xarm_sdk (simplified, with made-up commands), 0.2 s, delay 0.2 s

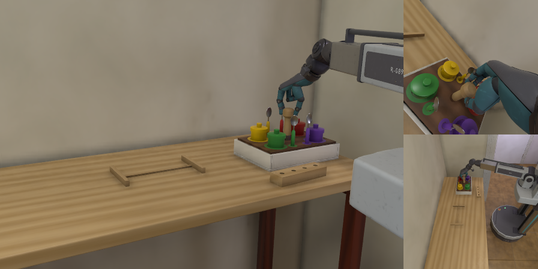R 769 -13 156, 0 1 -100, 90 44 1, 28, tips 8 25 121, 26 67 123, 6 69 123, -8 29 72, -16 30 62. Base. Camera -520 707 464, 92 -30 -26, -31 -95 2
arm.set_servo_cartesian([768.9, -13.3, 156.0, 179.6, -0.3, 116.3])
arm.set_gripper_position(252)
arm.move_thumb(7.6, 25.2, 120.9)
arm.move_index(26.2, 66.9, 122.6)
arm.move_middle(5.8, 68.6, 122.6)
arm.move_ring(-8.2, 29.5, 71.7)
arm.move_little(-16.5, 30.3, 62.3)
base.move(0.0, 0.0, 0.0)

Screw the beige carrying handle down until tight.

arm.set_servo_cartesian([768.9, -14.0, 157.1, 179.7, 0.0, 104.1])
arm.set_gripper_position(115)
arm.move_thumb(25.8, 66.1, 100.0)
arm.move_index(20.3, 44.0, 115.6)
arm.move_middle(5.1, 46.8, 112.6)
arm.move_ring(-8.1, 27.9, 65.6)
arm.move_little(-16.1, 30.8, 58.0)
